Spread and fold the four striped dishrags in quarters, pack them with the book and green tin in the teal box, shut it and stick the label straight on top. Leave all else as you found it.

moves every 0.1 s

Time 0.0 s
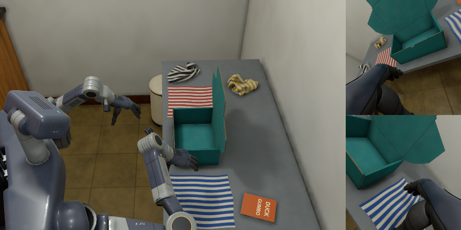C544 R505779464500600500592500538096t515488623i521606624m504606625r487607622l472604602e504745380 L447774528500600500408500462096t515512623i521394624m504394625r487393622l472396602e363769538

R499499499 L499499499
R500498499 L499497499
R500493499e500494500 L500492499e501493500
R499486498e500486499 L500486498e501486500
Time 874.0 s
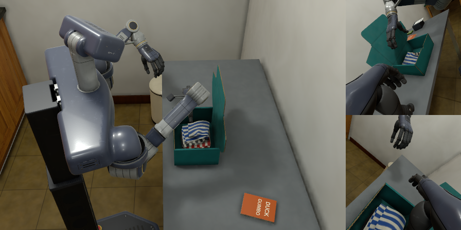C544 R516763534499599510489490599096t514465608i521629607m504628610r488626608l470620589e470758469 L474763599515598485431521569047t515484625i521423626m504422625r487422622l472420609e403742574

Rt502498497m500503497r500506495
R499499498l499504496
R499499494
R500499489500501500500t500501501i500500501r500500501l501500500
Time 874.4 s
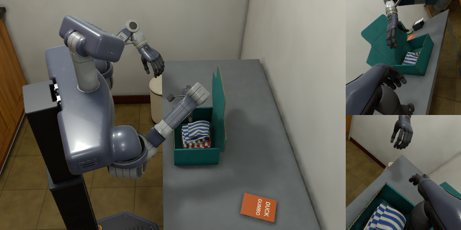C544 R515763533499599510490490599096t515464606i521630607m504630608r488630604l469624585e470758469 L474763599515598485431521569047t515484625i521423626m504422625r487422622l472420609e403742574

R500500485500502500500i500499501m500499501r500500501
R500500481500503500500i500499500m500500501r500499501l501500500
R500500476500503500500t500504502i500498501m500499501
R501500473500503500500t500502502i500498502m500498502r500498502l500499502
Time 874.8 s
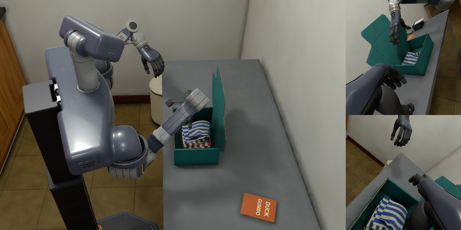C544 R516763524500599510494490599096t515466608i521628608m504629609r488629606l470624585e469761465 L474763599515598485431521569047t515484625i521423626m504422625r487422622l472420609e403742574

R502500469500504500500t500502502i500499501m500499500
R503500465500505500500i500498503m500497503r500497502l501498502e497509490
R504500462500505500500i500499501m500499501e497509489
R504500461500505500500t500504503i500497502m500498502r500497502l501498502e500509488
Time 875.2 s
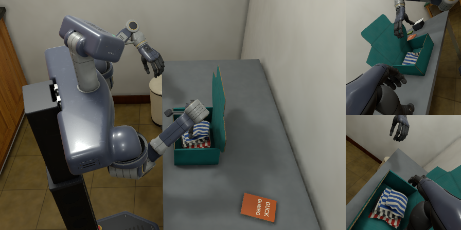C544 R517763509501599511501489599096t516467610i521626610m504627611r488627608l470622587e468766460 L474763599515598485431521569047t515484625i521423626m504422625r487422622l472420609e403742574

R504501460499505500500t500501501i500498501m500499500e502509487
R504502459499505500500t500503502i500497502m500499501r500498502l501498502e502508488
R505501460500504500500t499500500i500498502m500497503l500499501
R506501460500504501500i500501500m500500501r499498502l501498502e507508486
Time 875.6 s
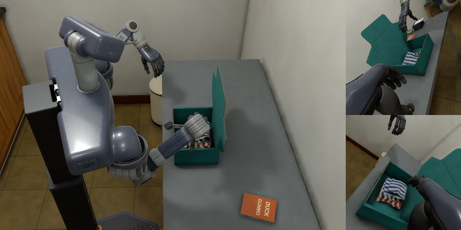C544 R519764491502599511509489599096t515470611i521623612m504625613r488624610l471620589e468770454 L474763599515598485431521569047t515484625i521423626m504422625r487422622l472420609e403743574

R507501460500505500500t500504503i500498501m500499500e518515469
R507501461499505500500t500503502i500497502m500497502r500498502l501499502e524519454
R505503461499504501500t500501501i500499500m500499500e521516451
R505504461500504501500t500499500i500499501m500499501r500498501l500499502e515512455
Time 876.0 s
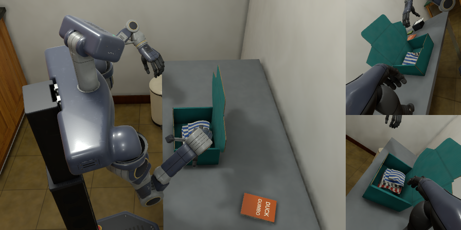C544 R522765474502599510515490598096t515472613i521622613m504623614r488622612l471618591e476777436 L474763599515598485431521569047t515484625i521423626m504422625r487422622l472420609e403742574

R507504462500504500500t500500501i500498502m500497503e509508461
R508504463499504500500t500499499i500500501m500499500e506505467
R509505463499505501500t500499500i500499501m500499501r500499501e503503471
R511506463499505501500t500501500e502502473
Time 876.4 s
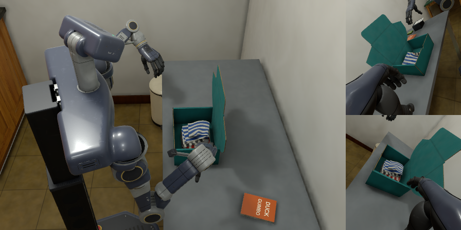C544 R526767458502600509522490597096t515471613i521621615m504622615r487621613l472616593e479779421 L474763599515598485431521569047t515484625i521423626m504422625r487422622l472420609e403742574

R513506465499504500500t500506503i500497501m500498501r500498501l500499500e502501477
R515507469499503500500t500504502i500498502m500497503r500499501e503500484
R519508474499502500500t500502501i500498502m500499501r500499501e507499489
R526508477499502500500t500498499i500500501m500499501
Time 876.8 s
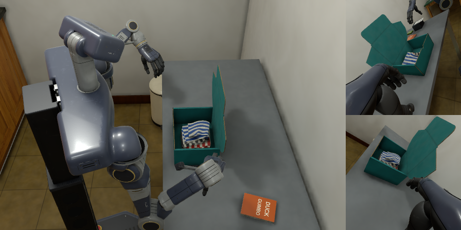C544 R533770446502600508526492596096t515476616i521618617m504620617r487619614l473613596e480780413 L474763599515598485431521569047t515484625i521423626m504422625r487422622l472420609e403742574

R533509480499502500500t500501501i500498501r500498501l499502499
R538510482498502500500t500505502i500496501m500497501
R540511486498502500500t500502502i500498501m500497502
R539511491t500502500i500498501m500499500r500499501
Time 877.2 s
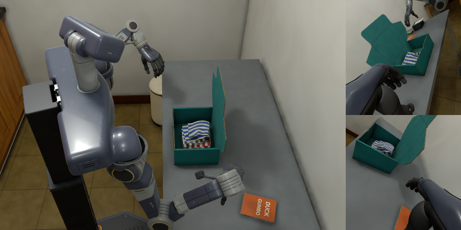C544 R550775439501600506528494596096t515478617i521616618m504617618r488618615l472614595e489777411 L474763599515598485431521569047t515484625i521423626m504422625r487422622l472420609e403742574

R538512495499501500500t500497499i500501500m500500501l500499501
R537512499498501500500t500501501
R535512501t500505503i500498501m500498501
R532512501499500499500t500501501i500500501m500498501
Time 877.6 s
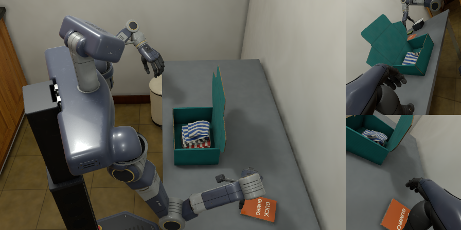C544 R567781439501600504529496596096t515480619i521615618m504617619r488617616l472613596e498773410 L474763599515598485431521569047t515484625i521423626m504422625r487422622l472420609e403742574

R530512501499500499500t500503501i500498501r500499501
R527511502499500500500t500497499i501500500
R523509502t500498499i500499500
R519507502t500499499i500501500
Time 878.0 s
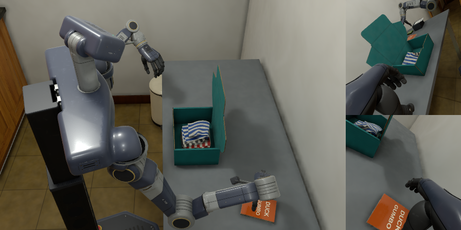C544 R578785440500600503529498596096t515478618i521614619m504616620r488616617l472613596e506769410 L474763599515598485431521569047t515484625i521423626m504422625r487422622l472420609e403742574

R515506502499500499500
R511505501
R508504500
Rt500499500
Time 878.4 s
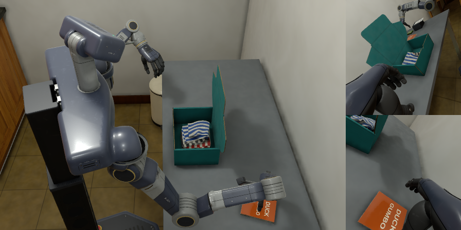C544 R583788441500600501529498596096t515479618i521615619m504616620r488616617l472613596e509767410 L474763599515598485431521569047t515484625i521423626m504422625r487422622l472420609e403742574

hold
R499499499
hold
R499501499t500501500i500499500m500499501l500499500
R499504499
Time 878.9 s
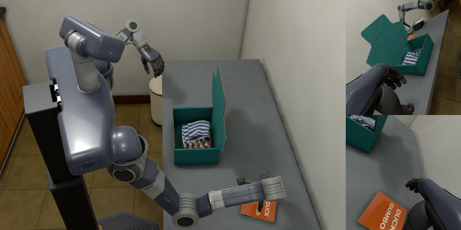C544 R583788441501600502529498596096t515479618i521615619m504615620r488616617l472612596e509767410 L474763599515598485431521569047t515484625i521423626m504422625r487422622l472420609e403742574

R499508499r500499500l500499500
R499512498
R499515498499501501500t500501500m500499500l500500501
R500516498t500505502i500497501m500498500
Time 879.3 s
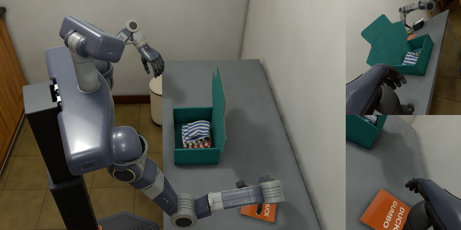C544 R583794440500600501529500596096t515480618i521614619m504614620r488615617l472612596e508768410 L474763599515598485431521569047t515484625i521423626m504422625r487422622l472420609e403742574

R499517499t500499500i499500500m500499500r500499501
R499517498t500504502i500498501m500499501
R499517498t500498499i500502499m500501500l500499501
R500516499t500504501i500498500m500499500
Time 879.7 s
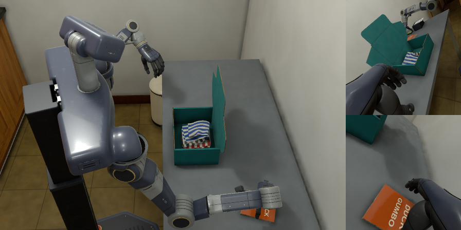C544 R583802440500600501529500596096t515482619i521613619m504614621r488614618l472611597e506769410 L474763599515598485431521569047t515484625i521423626m504422625r487422622l472420609e403742574

R499517499t500498499i500501499m500501500r500499501l500499501
R499516499t500503502i500498501m500499501
R499514499t500499500i500500501l500499501
R500511499m500498501r500499500
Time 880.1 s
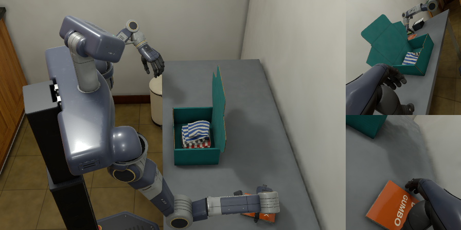C544 R583809440500600501529500596096t515483620i521612620m504613622r488613618l472610598e504770410 L474763599515598485431521569047t515484625i521423626m504422625r487422622l472420609e403742574

R500507499t500502501i500501500
Rt500499500i500500501
R499500499t500502501i500498501m500499500
Rt501498500i500498501m499500500
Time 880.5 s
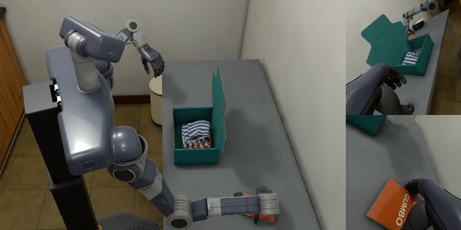C544 R583810440500600501529499596096t515484620i521611621m504612622r488612618l472610599e504770411 L474763599515598485431521569047t515484625i521423626m504422625r487422622l472420609e403742574

hold
Rt500503503i500495503m500496503r500496503l500494504
Rt500506503
Rm500495502r500495503l500496503
Rt500506502i500496501m500499500r500493501l500496502
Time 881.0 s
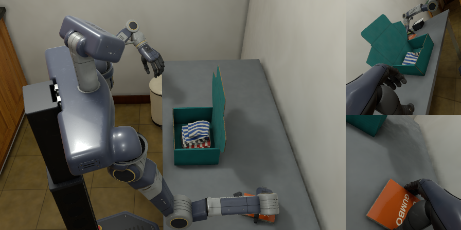C544 R583810440500600501529499596096t515487623i521607624m504608625r488608621l472604602e504770411 L474763599515598485431521569047t515484625i521423626m504422625r487422622l472420609e403742574

Rt500510503i500494502m500499500
Rt500517503i500492502m500497500
Rt500523504i500489503m500495501r500497501
Rt500521503r500495501
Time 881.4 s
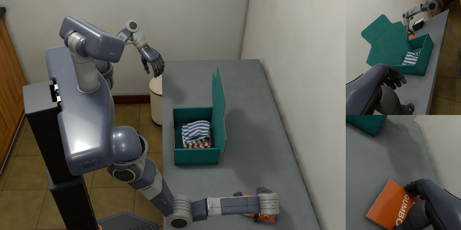C544 R583810440500600500529500596096t516494625i521605624m504605625r488605621l473598606e504770411 L474763599515598485431521569047t515484625i521423626m504422625r487422622l472420609e403742574

Rt500523503i500484504m500492501l500501500
hold
Rm500493501
Rm500494501r500495501
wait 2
R499498499
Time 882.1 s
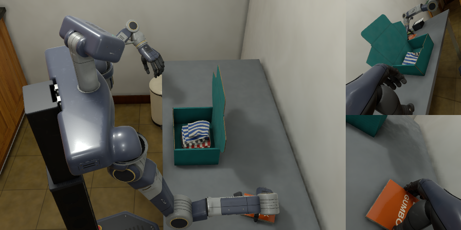C544 R583810440500600501529499596096t516493625i521604625m504604625r488604621l472599605e504770411 L474763599515598485431521569047t515484625i521423626m504422625r487422622l472420609e403742574

R499495499
R500491499
R500487499
R499486499
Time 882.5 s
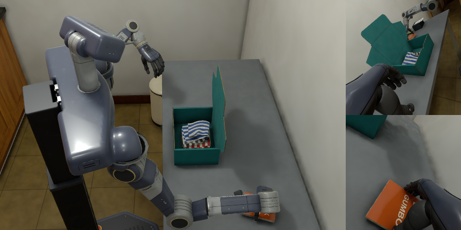C544 R583807440500600501529500596096t516493625i521604625m504604625r488604622l472599605e504770410 L474763599515598485431521569047t515484625i521423626m504422625r487422622l472420609e403742574

R498487499
R498487499t498523503r500495501
R498487499
R498487499
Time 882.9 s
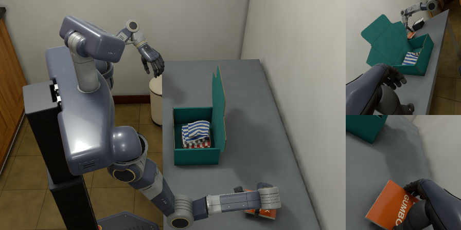C544 R582801440500600501529499596096t515493624i521604625m504604625r488603622l472599605e505770410 L474763599515598485431521569047t515484625i521423626m504422625r487422622l472420609e403742574

R497488499
R497491499
R497493499
hold
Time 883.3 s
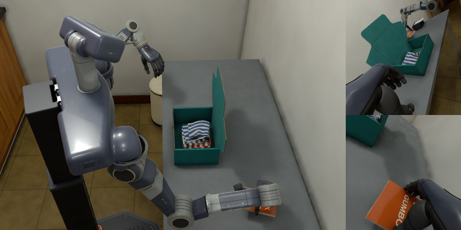C544 R581797440500600501529500596096t515492624i521603625m504604625r488603622l472599605e505770410 L474763599515598485431521569047t515484625i521423626m504422625r487422622l472420609e403742574

hold
hold
hold
R497497498t501523503
R493494498
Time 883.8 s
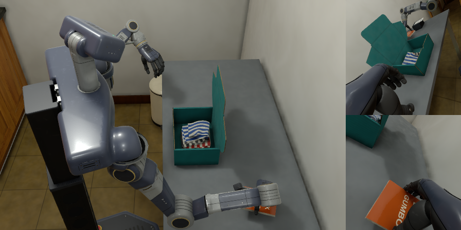C544 R581796440500600501529500596096t515492624i521603625m504604625r488603622l472599605e505770410 L474763599515598485431521569047t515484625i521423626m504422625r487422622l472420609e403742574

R491492498
R489491497
R487489497
R484488497499500500500
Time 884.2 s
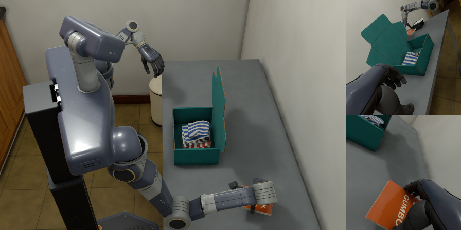C544 R576793439500600501530499596096t516492624i521604625m504604625r488603622l472599605e502771410 L474763599515598485431521569047t515484625i521423626m504422625r487422622l472420609e403742574

R482486497499499500500
R479485498
R476485498500498500500
R474485497
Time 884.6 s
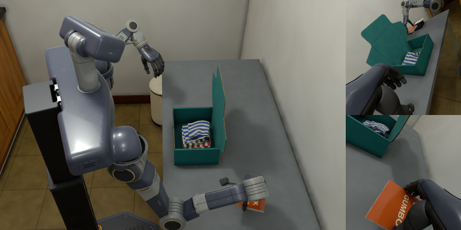C544 R567786439501600499528500596096t516492624i521604625m504604625r488603622l472599605e498773410 L474763599515598485431521569047t515484625i521423626m504422625r487422622l472420609e403742574

R472485497500498500500
R470486498500497501500t499523503i499486503r501494501
R466487500500497501500
R463488501500496500500
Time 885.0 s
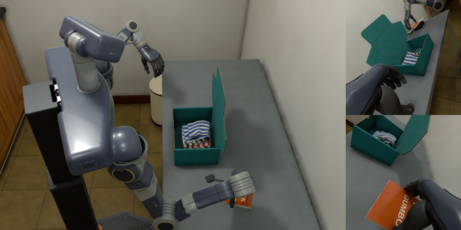C544 R554780438500600499524501597096t516492624i520603625m504603625r488603622l472599605e492776411 L474763599515598485431521569047t515484625i521423626m504422625r487422622l472420609e403742574

R461489503500494500500
R460490505500493501500e483504489
R462491508500493501500e485503480
R466492509501493501500e487502481
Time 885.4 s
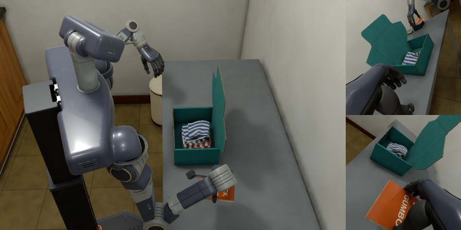C544 R537776441501600499515501599096t516492624i520603625m504603625r488603622l472599605e484778407 L474763599515598485431521569047t515484625i521423626m504422625r487422622l472420609e403742574

R474494510501494501500e492501489
R482496512500495501500e497500496
R488497516500496500500e501500499
R492498520500497500500
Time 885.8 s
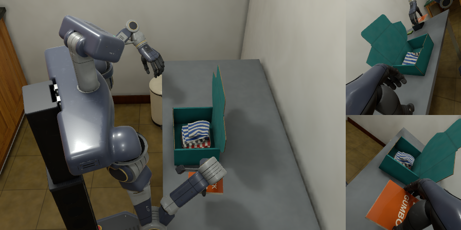C544 R528774448501600499507501600096t516492624i520603625m504603625r488603622l472599605e482778404 L474763599515598485431521569047t515484625i521423626m504422625r487422622l472420609e403742574

R494498524500497500500
R495498529501497500500
R495498534501497500500
R494499536501497500500
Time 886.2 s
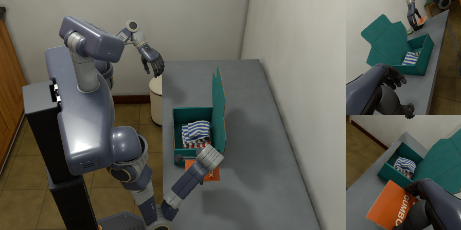C544 R526773461500600499502501600096t516492624i520603625m504603625r488603622l472599605e486778405 L474763599515598485431521569047t515484625i521423626m504422625r487422622l472420609e403742574

R495499538500497500500
R496498540500498500500
R496498540501499500500
R497499538501499500500
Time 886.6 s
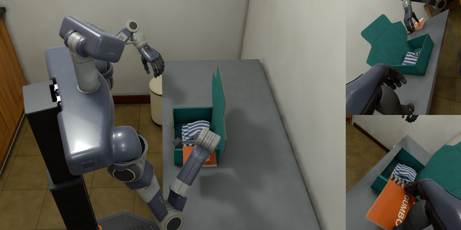C544 R524773479500600499499501600096t516492624i520603625m504603625r488603622l472599605e495775410 L474763599515598485431521569047t515484625i521423626m504422625r487422622l472420609e403742574

R497499537
R498499535t498523503i500487503m501496500
R499499535
R499500536
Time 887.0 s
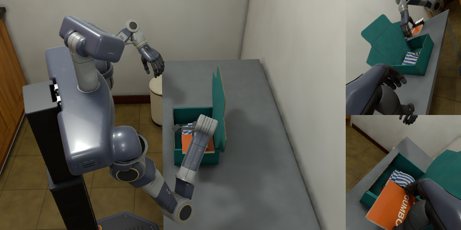C544 R524773496500600499498501600096t515492624i521603625m504604625r488603622l472599605e503771416 L474763599515598485431521569047t515484625i521423626m504422625r487422622l472420609e403742574

R499500536
R499500536
R499500536
R499500535
